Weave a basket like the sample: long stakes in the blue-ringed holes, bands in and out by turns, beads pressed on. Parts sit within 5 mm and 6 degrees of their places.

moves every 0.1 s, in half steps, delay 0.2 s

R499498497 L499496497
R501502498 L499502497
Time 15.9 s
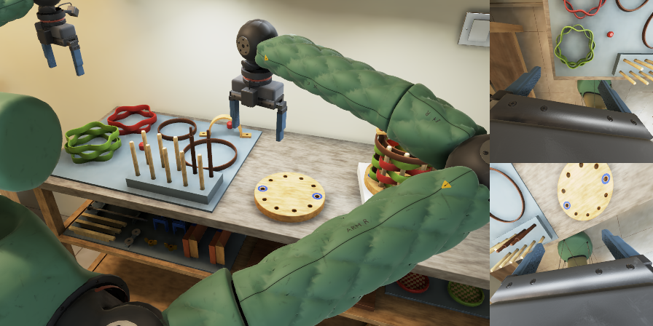C535 R504625465500600499584500446110e582587367 L370611532500600500584500446110e262591477

R502514497e499522509 L500514496e507510504
R502530497e498538506 L502530497e507526504
R499546497e499552509 L502544497e508542505
R501552498e499554509 L501550498e506546506
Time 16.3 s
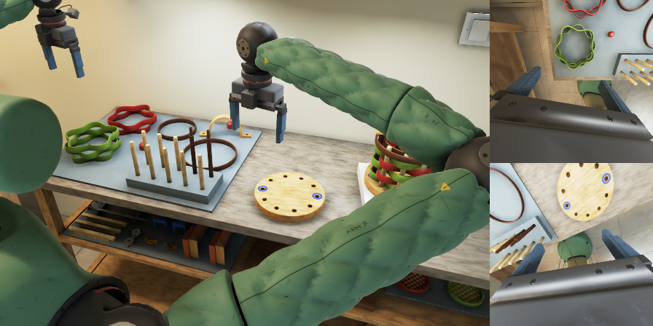C535 R504627465500600499584500446110e582588367 L370613532500600500584500446110e262592477

R499552497e500554507 L499550497e504546505
R500548496e500554507 L499546497e506544506
R499538497e499548509 L500536496e507538504
R502540497e499548509 L500540496e507538504
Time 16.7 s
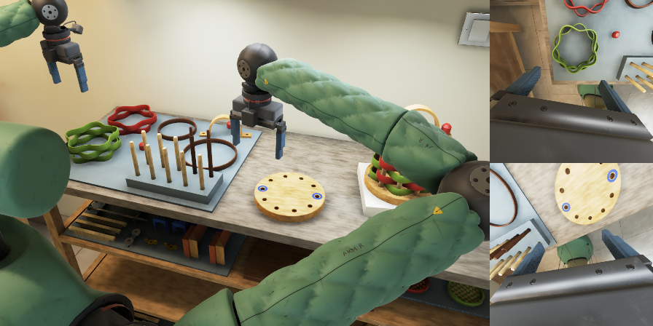C535 R504638465500600499584500446110e582598367 L370624532500600500584500446110e262602477

R501538498e497546508 L500540496e507538504
R499536497e497546508 L501538498e507536504
R499526497e496540507 L501524498e509528504
L501510498
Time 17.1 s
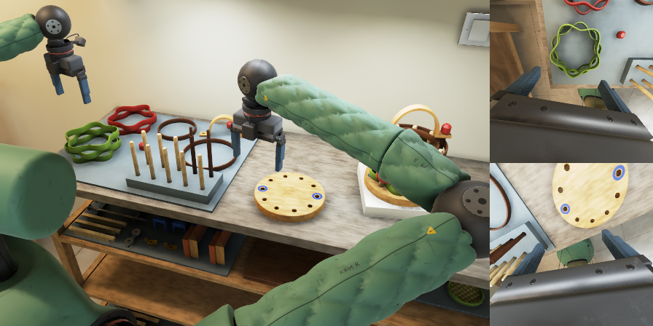C535 R504647465500600499584500446110e582607367 L370633532500600500584500446110e262611477

hold
L500496496
R499502497
hold
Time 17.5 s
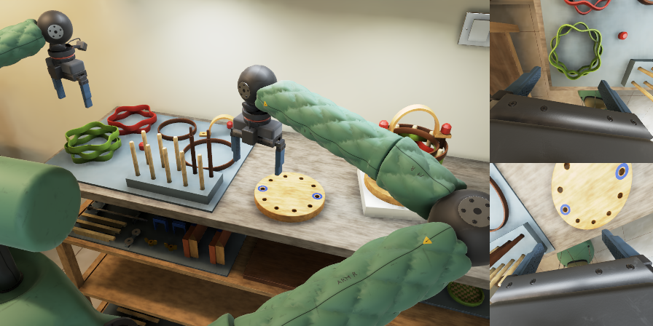C535 R504649465500600499584500446110e582612367 L370635532500600500584500446110e262615477

R502500497 L502496497500500500460
R511498486 L513496491500500500460e513498513
R523498472 L530494483500502500460e522496521
R545498448 L559492471500502500460e538488534
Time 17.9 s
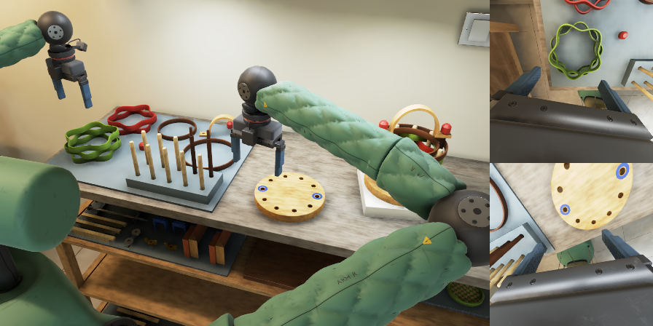C535 R504650464500600499584500446110e582612367 L370636532500600500584500446105e262616477

R563498429 L583488461502502501462e551464535
R577498414 L600488452502504501500e561446535
R578498412 L602488449e567436529
R578498412 L602490452498504499500e571434527
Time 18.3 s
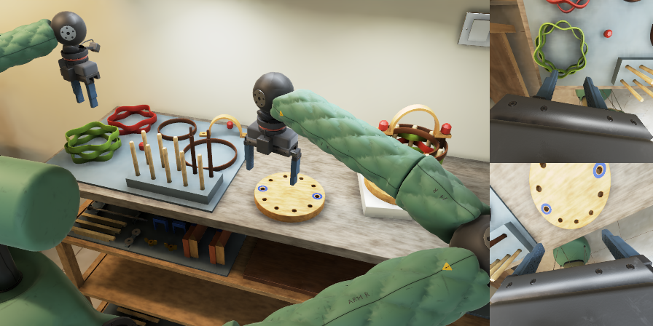C535 R514650453500600499584500446110e586614355 L384635526499600500584501445039e269613482

R577498414 L602490452498504499500e576432526
R577498414 L604488450501504498500e584434525
R578498412 L604488450501504498500e586436525
R579496411 L604490450e592438524
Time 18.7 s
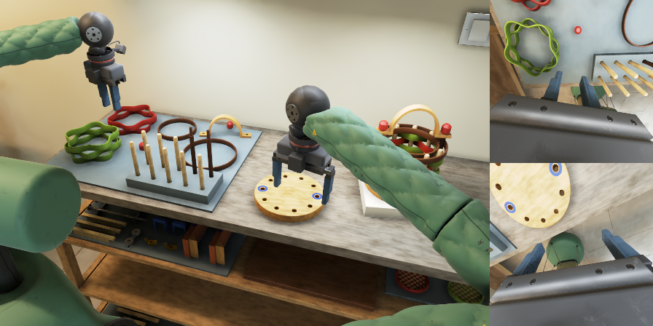C535 R530650436499600500584500446110e591621332 L405633517499600500582500443035e282599487

R579496411 L604488450500504500500e596440521
R575498413 L601490451500504500500e598446518
R575498413 L601490454500504500500e602450516
R575498413 L601488454499504497500e603452514
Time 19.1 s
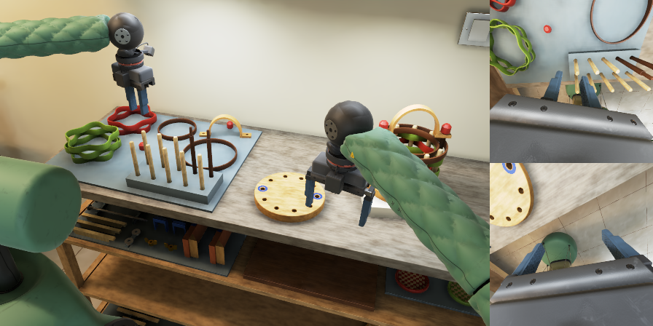C535 R546650418499600500584500446110e592628309 L426631506499600500580501441035e299586490

R577496414 L601490454499504497500e605456511
R573496416 L600490452499504497500e606460509
R571496420 L601490454500504500500e611464505
R556496436 L599490454500504500500e612468503
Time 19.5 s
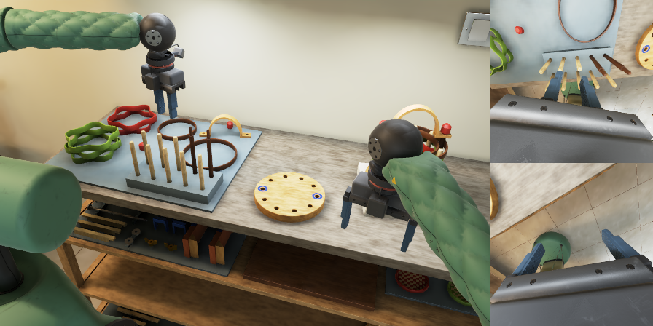C535 R562650400499600500584501446110e589637287 L448629497500600500579500438035e319575492

R535496456 L595492456e607474500
R513496480 L572500466499502497500e583484501
R502496494 L546510477
L518512490501502498500
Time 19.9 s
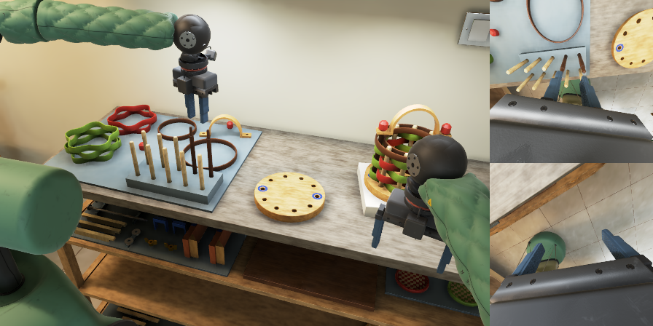C535 R573650388499600500584501446110e585643274 L469628488499600500578501437035e340568492

L505512496
hold
hold
hold
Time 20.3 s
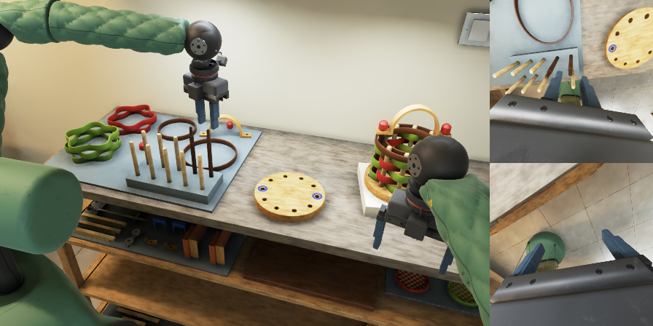C535 R573650388499600499584500446110e585643273 L473631486500600501577501436035e347567492

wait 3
R496496500 L496498500
R494494501 L494496498
hold
R496494500 L496496500
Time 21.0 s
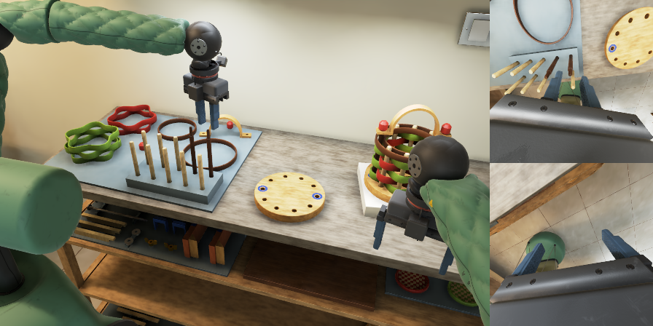C535 R573650388499600499584500446110e585643273 L473631486500600501577501436035e347567492

hold
hold
L497506501
L497518501
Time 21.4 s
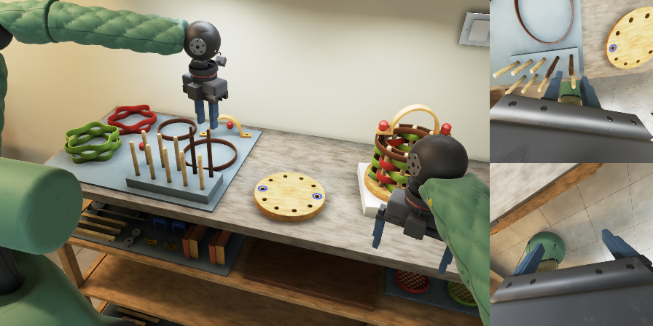C535 R573649388499600499584500446110e585643273 L473631486500600501577501436035e346567492

L497536501
L497548501e515514514
L497556501e516516515
L496552500e516516515
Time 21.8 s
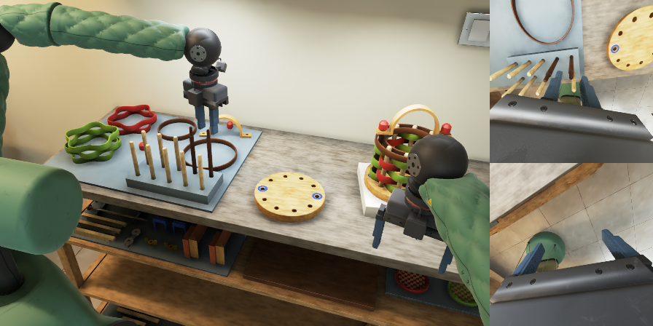C535 R573649388499600499584500446110e585643273 L473636486500600501577501436035e346569493

L497542498
L497526501
L498512499
hold
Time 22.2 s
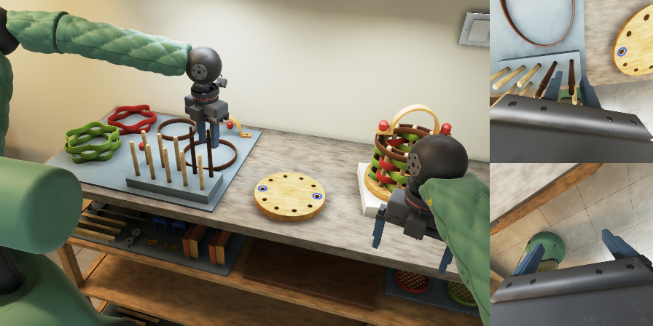C535 R573649388499600499584500446110e585643273 L473646486500600501577501436035e347571496

hold
L496496500500500500466
hold
L497498501
